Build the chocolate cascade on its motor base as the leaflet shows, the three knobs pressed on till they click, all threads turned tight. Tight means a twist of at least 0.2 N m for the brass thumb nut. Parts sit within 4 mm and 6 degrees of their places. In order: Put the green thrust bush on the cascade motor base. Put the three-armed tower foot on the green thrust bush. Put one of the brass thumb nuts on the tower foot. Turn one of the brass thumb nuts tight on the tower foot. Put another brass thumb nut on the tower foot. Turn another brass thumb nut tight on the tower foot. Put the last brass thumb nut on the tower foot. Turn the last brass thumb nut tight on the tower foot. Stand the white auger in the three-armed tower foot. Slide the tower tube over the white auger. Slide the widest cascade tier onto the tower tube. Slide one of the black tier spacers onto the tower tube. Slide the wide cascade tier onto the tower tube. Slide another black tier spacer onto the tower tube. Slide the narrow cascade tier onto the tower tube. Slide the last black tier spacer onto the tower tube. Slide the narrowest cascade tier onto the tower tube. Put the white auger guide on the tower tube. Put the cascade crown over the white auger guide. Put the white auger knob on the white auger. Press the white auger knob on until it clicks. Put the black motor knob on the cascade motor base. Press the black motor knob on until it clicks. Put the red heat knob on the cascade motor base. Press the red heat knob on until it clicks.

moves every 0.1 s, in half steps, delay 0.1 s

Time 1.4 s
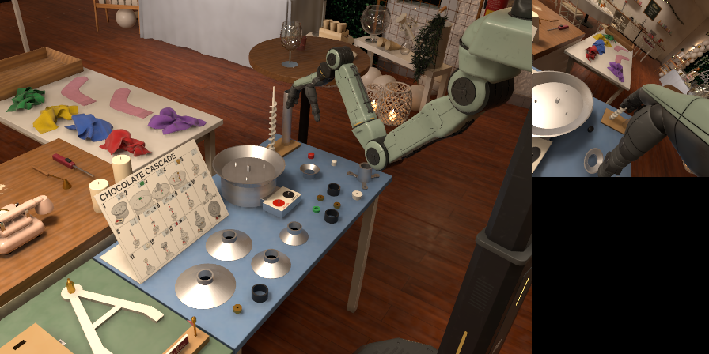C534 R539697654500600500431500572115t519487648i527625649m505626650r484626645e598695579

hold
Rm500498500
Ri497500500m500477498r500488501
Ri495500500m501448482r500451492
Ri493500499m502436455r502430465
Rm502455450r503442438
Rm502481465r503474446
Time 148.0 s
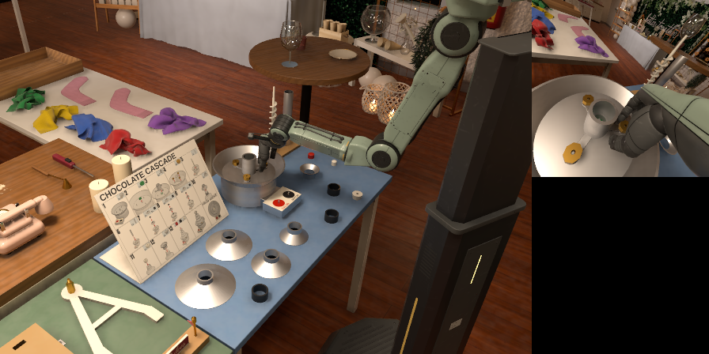C534 R503745637482598499494500600018t520532649i521586651m508552589r487548580e595688568

R539502495i499494499
R535502505i499492499
R522500525i500490499
R500500539i500495499
R483502539i500501500
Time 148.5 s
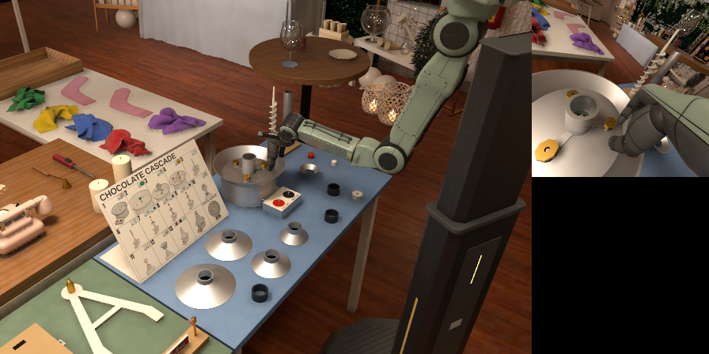C534 R510745641482598499494500600015t520531649i520579650m508552589r487548580e601689567

R473502518
R469498496
R466498496t505505499
R465498505t506506499
R468498493t506508499
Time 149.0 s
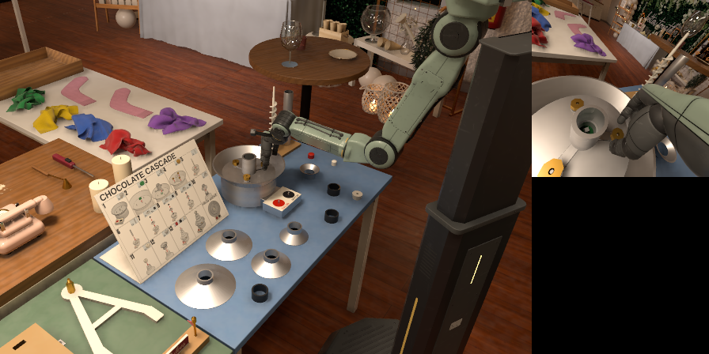C534 R502746644483599498494501600022t518525649i520580650m508552589r487548580e593686572

R476500474t504509499
R500500461t501504499
R517498461t500499500
R527498482
R528500505t499497501
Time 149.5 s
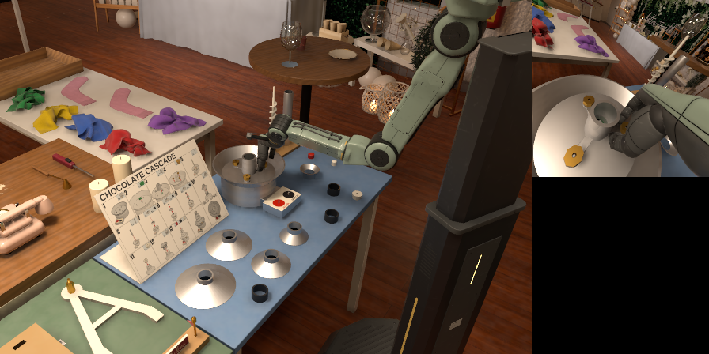C534 R502745637482598499494500600015t521533648i521583650m508552589r487548580e594687569

R535504505
R541504497i499494499
R537502506i499492499
R524500521i500491499
R510500521i500495499
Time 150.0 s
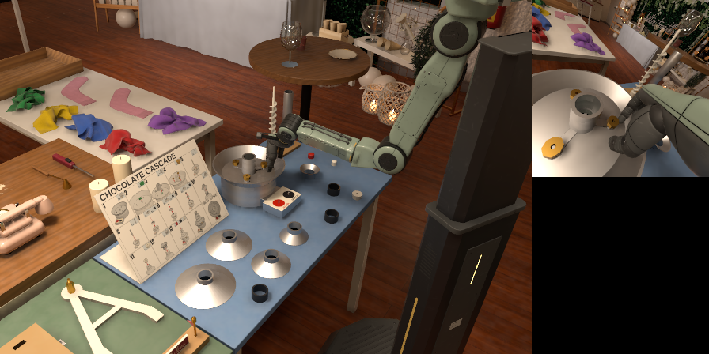C534 R510746639482598499494500600017t520531649i520581650m508552589r487548580e601689567

Ri500501500
hold
hold
hold
hold
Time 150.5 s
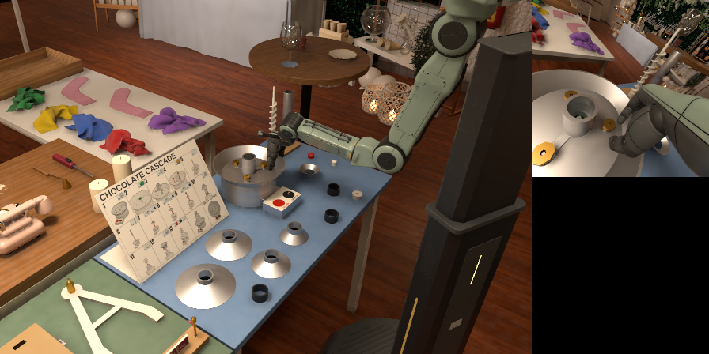C534 R511746641483598498494501600016t520531649i520580650m508552589r487548580e601689568

R492498519
R483498532
R474498516
R469498496
R466500496502500501500t504504500
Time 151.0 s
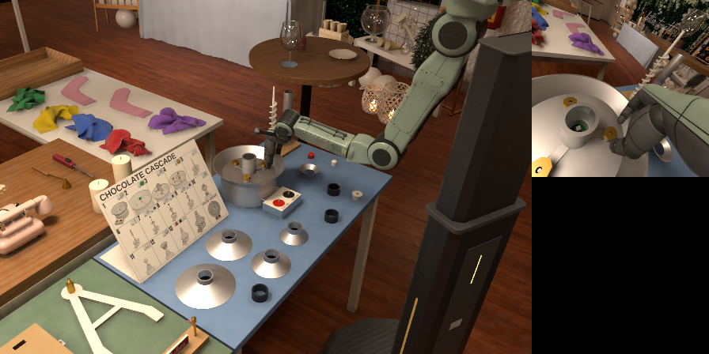C534 R506745644483599498494501600020t515527649i520580650m508552589r487548580e596687571

R463500504t506505500
R467500492t507508499
R476500474t506510498
R500500461t502505499
R519498462t499500500
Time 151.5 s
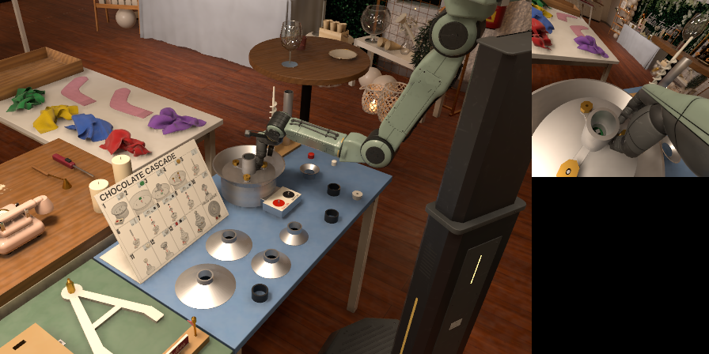C534 R500746639483598499494500600013t522534648i520580650m508552589r487548580e593687570

R527498482
R531502504t498498501
R538504504499500497500i499495499
R539502495t499499500i499493498
R534502506i499492499
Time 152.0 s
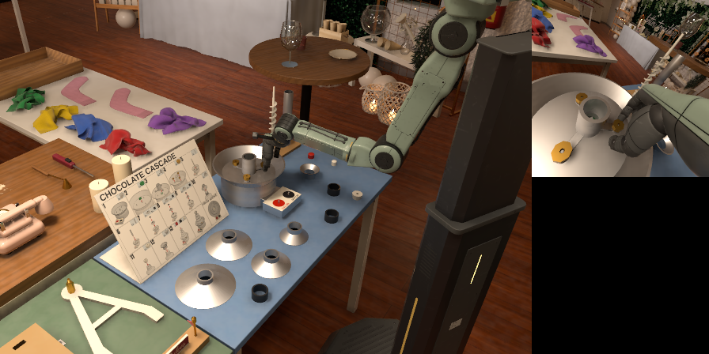C534 R508745638483598499493500600019t520532649i520586651m508552589r487548580e600689567

R522500525i500491499
R499500540i500497500
R480502540i500501500
R473502518
R470498494i500502500
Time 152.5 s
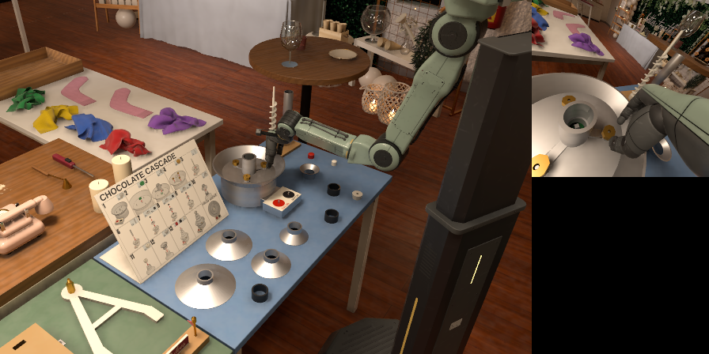C534 R508746645483599498493500600019t515528649i520580650m508552589r487548580e597688570

R467498495t505503500
R462498503t508504500
R462500491t512506500
R468498473t515509500
R494502462t508508499
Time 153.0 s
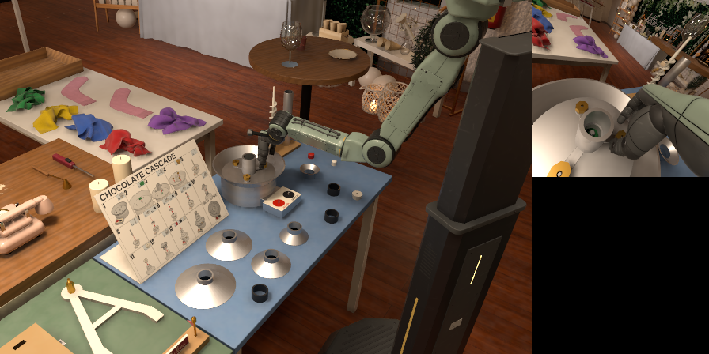C534 R500745642483599499493500600018t520530649i520581650m508552589r487548580e592686572

R519500462t500501500
R530498481t499497501
R532500503t496497501
R537504503t497498500i499495499
R539504495i499494499
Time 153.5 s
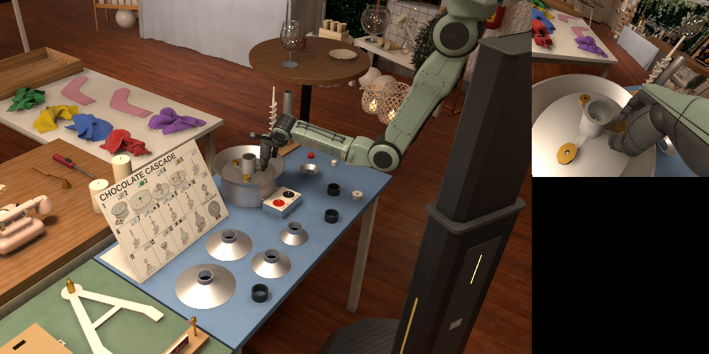C534 R504745638482598499493499600018t521532649i521587651m508552589r487548580e597688568

R534502506i499491499
R524498526i500490499
R503500538i500496499
R481502538i500501500
R472502517
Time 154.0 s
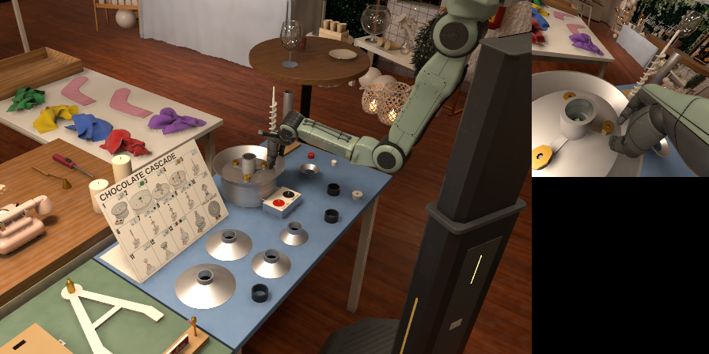C534 R509746644483599499493500600016t519531649i520579650m508552589r487548580e598688570

R469498496i500502500
R466498496t505504500
R463498504t506505500
R465498491t510508500
R473498476t512511499
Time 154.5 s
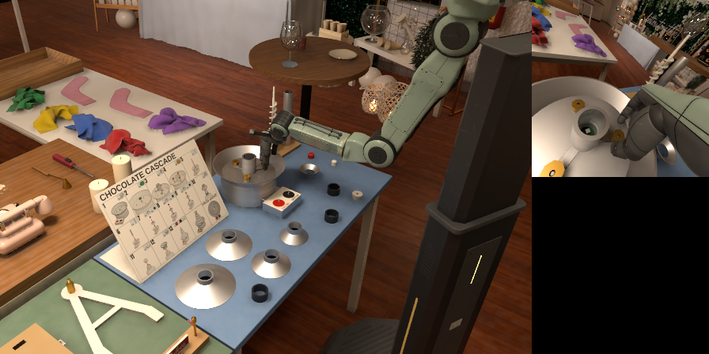C534 R502745644483599499493500600022t516525649i521580650m508552589r487548580e593686572

R501502481t504507499
R523500491t499500500
R521498497
Rt497497500
Rt498498500
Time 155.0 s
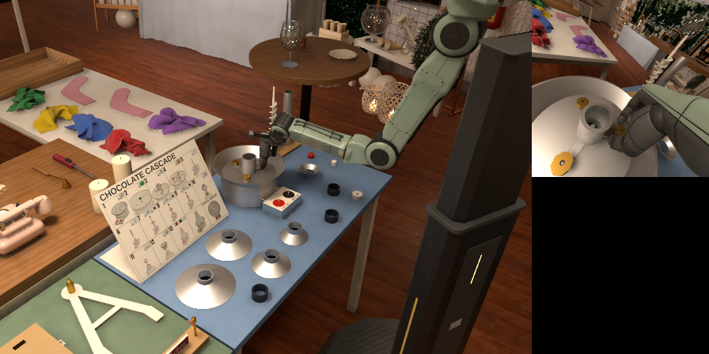C534 R503745641483598499494500600015t521532649i521580650m508552589r487548580e595687570

hold
hold
hold
R503498499
hold
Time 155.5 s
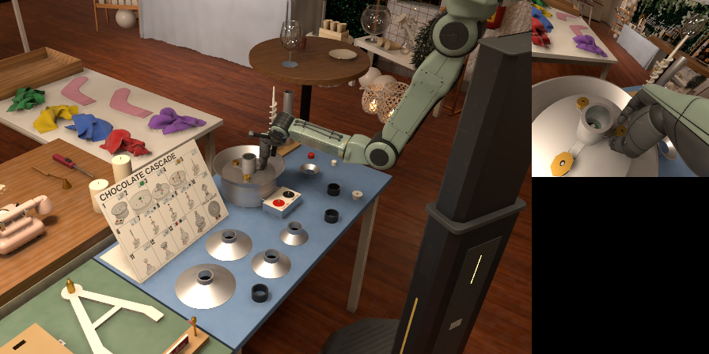C534 R503745641483599499494500600016t520531648i521580650m508552589r487548580e595687570

hold
R502500501500494500500
R503500499500486500500
R504500501500480500500
R503498502499474502500
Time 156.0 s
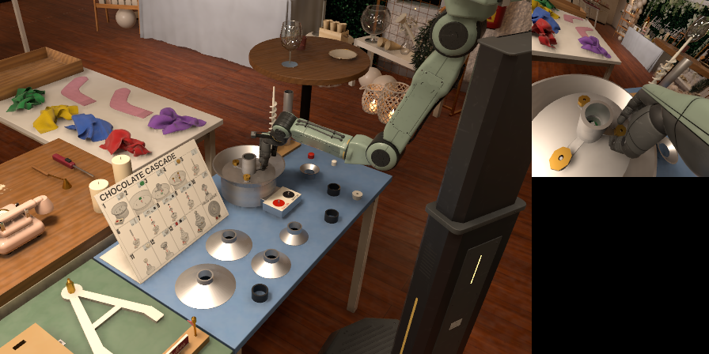C534 R504745641483599498484500599016t519531648i521580650m508552589r487548580e597688570

R503500502499470502500
R505502503502468501500
R503500502502468501500
R503500502499468502500
R503500502499470502500
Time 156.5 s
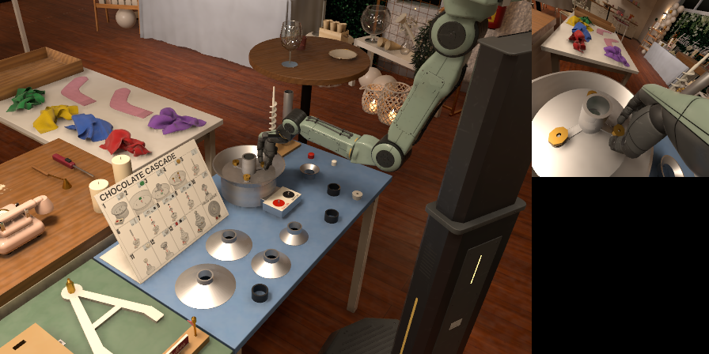C534 R504746641484598493456500590016t519531648i521580650m508552589r487548580e601689570

R503500502500474500500
R503500502500482500500
R502500501500488500500
R502502501500494500500
R500500500
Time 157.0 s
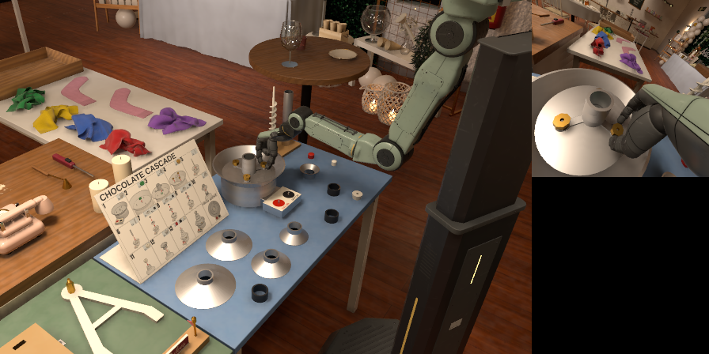C534 R505746641486599490442500581016t519531648i521580650m508552589r487548580e602689571

hold
R500500500
hold
hold
hold
R500502500
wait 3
Rt500503500i500498500
Rt500505500i500497500
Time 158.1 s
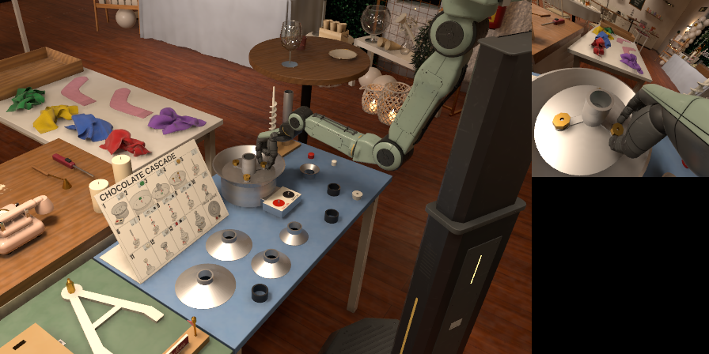C534 R505746641486599490442500581015t519532648i521580650m508552589r487548580e602689571

hold
Rt500499500i500497500
Ri500497500
R499500502i500497500
Ri500496500
Ri500496500
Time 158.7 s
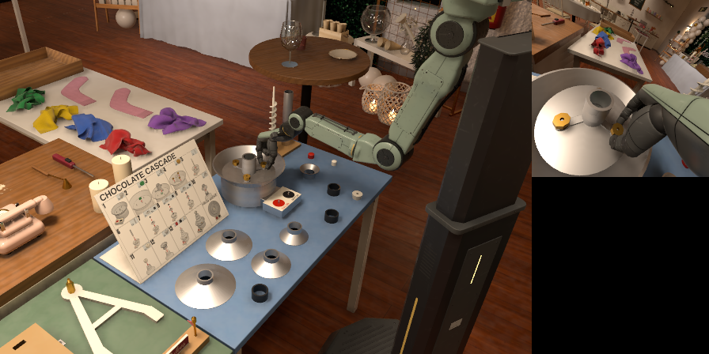C534 R505746641486599490442500581012t519533649i521576650m508552589r487548580e602689571

Rt501506499i501496499
Rt502519495i503484494m500500497r500500497
Rt503531490i505472488m500500496r500500496
Rt504533488i506468486
Rt503534487m500500496r500500497
Ri506468486m500500496r500500497
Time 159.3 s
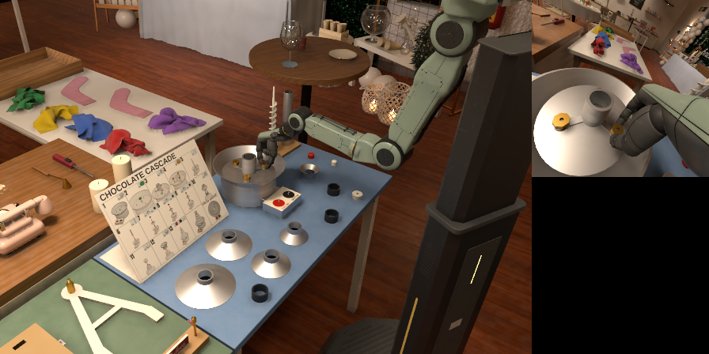C534 R505746642486599490442500581008t520536648i521573649m508552585r487548575e602689571

Rm500500496r500500497
Rt504533487m500500496r500500497
Rm500500496r500501497
R498498499500506500500
R501496498500518500500m500501497r500501497
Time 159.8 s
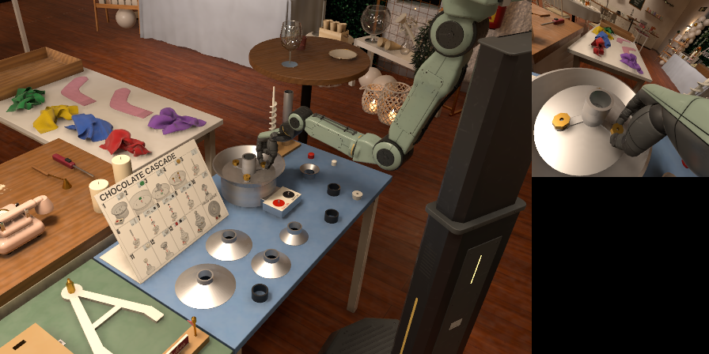C534 R505746641486599491444500583008t519536648i522573650m508553578r487549571e602689571

R501496498500526500500
R501496498500528500500
R501496498500530500500m500501499r499502499
R501496498500530500500
R503496499500530500500t509532488
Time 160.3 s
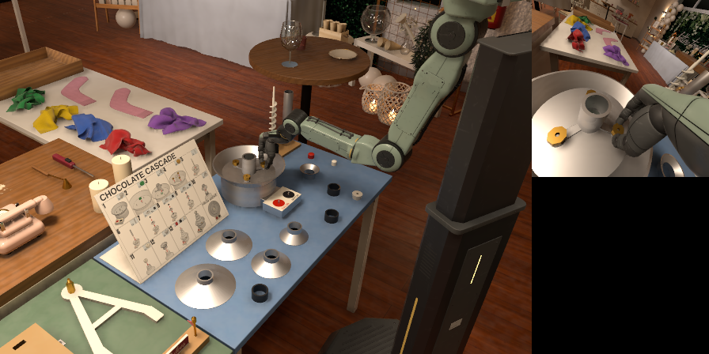C534 R505746641483598494467500595008t514537648i522573650m508554576r486551568e600689569

R503496499500530500500
R503498499500530500500t513532488
R504498498500528500500
R504496498499530497500
R502498497499530497500
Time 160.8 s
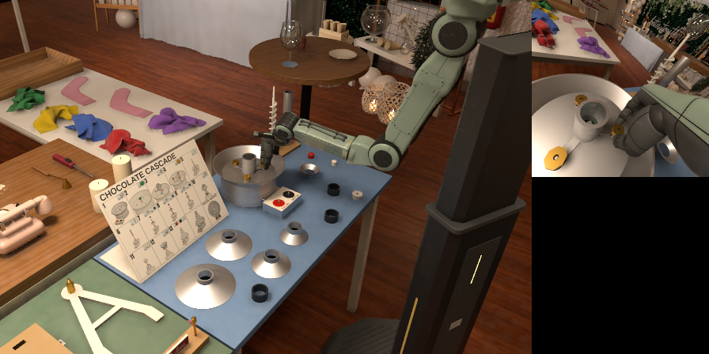C534 R505746641482598499495500600008t513537647i523573650m508555576r486552568e596688569

R502498497500530500500t514532488i504469486
R504496498500530500500
R504496498499530497500t516532488
R502498497499532497500
R502496497500532500500t518532488
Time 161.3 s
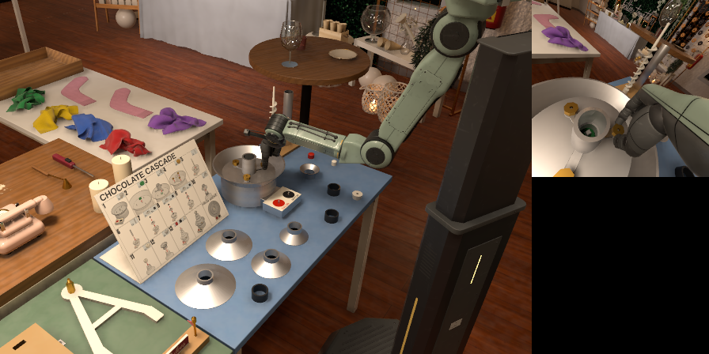C534 R505746641483598504522500598007t513537647i524573650m508555576r486552568e590685571

R502496497500530500500
R502496497500524500500
Rt519533487
hold
Rt521533487
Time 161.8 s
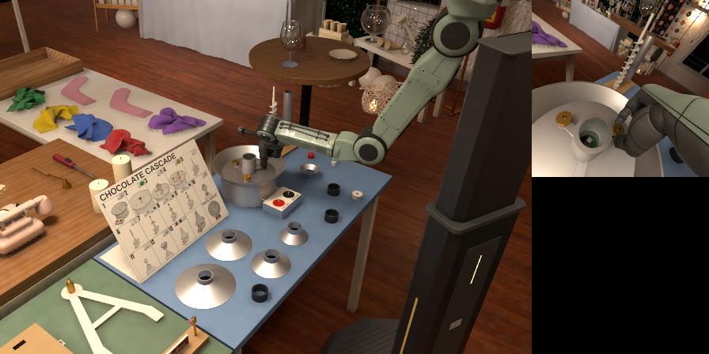C534 R505746641483598507537500593007t512538647i524573650m508555576r486552568e586684571

hold
hold
R501498498498504499500t512517495i501483494
R500500500t499500500i500499500
Rt500499500i500501500
R502500501500500500500
